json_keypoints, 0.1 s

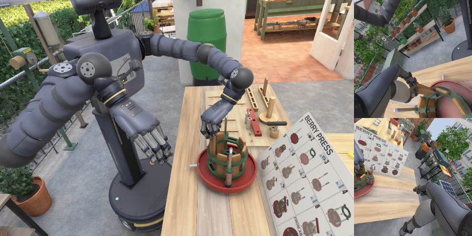R 538 -290 387, 0 0 -100, 100 0 0, 96, tips 15 -12 123, 21 106 124, 4 106 125, -13 107 122, -28 104 102. L 581 -31 243, 9 -11 -99, 57 82 -4, 5, tips 15 -37 125, 24 -55 126, 7 -58 125, -10 -43 56, -22 -41 51. Base. Camera 842 -534 745, -51 62 -59, 81 58 -10
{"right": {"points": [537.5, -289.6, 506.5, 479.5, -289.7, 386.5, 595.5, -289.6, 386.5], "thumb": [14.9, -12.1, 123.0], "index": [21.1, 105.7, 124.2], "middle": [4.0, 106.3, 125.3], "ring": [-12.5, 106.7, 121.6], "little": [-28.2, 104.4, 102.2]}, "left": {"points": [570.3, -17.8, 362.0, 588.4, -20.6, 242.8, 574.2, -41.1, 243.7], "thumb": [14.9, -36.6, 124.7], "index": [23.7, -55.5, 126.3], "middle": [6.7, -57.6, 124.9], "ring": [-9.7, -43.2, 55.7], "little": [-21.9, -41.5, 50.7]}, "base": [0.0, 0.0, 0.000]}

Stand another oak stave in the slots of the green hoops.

{"right": {"points": [537.7, -289.7, 506.4, 479.6, -289.7, 386.4, 595.6, -289.6, 386.4], "thumb": [14.9, -12.0, 123.1]}, "left": {"points": [570.5, -18.0, 333.8, 587.2, -22.8, 214.7, 575.8, -39.2, 215.4], "thumb": [17.6, -54.6, 117.9], "index": [21.8, -43.7, 120.9], "middle": [5.8, -52.1, 122.7], "ring": [-9.8, -43.4, 55.6], "little": [-21.5, -41.5, 50.7]}}
